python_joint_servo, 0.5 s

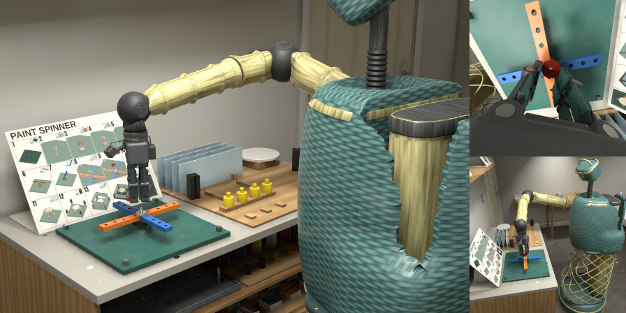R joints 105 1 80 94 105 80 -156, 605 281 124, -1 0 -100, 92 -40 -1, 31. Torso joints 614. Base. Camera -879 1062 731, 77 -57 -29, -60 -80 -1
arm.servo_j([1.833, 0.017, 1.401, 1.639, 1.833, 1.391, -2.727])
arm.gripper.move(0.031)
torso.move(0.614)
base.move(0.000, 0.000, 0.000)

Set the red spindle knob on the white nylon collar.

arm.servo_j([1.827, 0.048, 1.381, 1.699, 1.808, 1.370, -2.699])
arm.gripper.move(0.021)
